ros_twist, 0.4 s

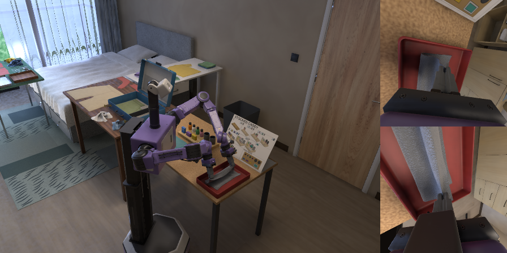R 408 71 901, 31 -33 -89, 76 -49 44, 4. L 520 240 905, 44 -14 -89, 75 -48 45, 5. Base. Camera 714 -1452 2207, -25 82 -51, 96 29 1

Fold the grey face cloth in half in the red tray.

right_twist: {linear: {x: -0.061, y: 0.037, z: 0.027}, angular: {x: 0.32, y: 0.31, z: 0.03}}
right_gripper: {position: 0.001}
left_twist: {linear: {x: -0.061, y: 0.040, z: 0.033}, angular: {x: 0.14, y: 0.43, z: -0.03}}
left_gripper: {position: 0.000}
cmd_vel: {linear: {x: 0.000, y: 0.000}, angular: {z: 0.000}}
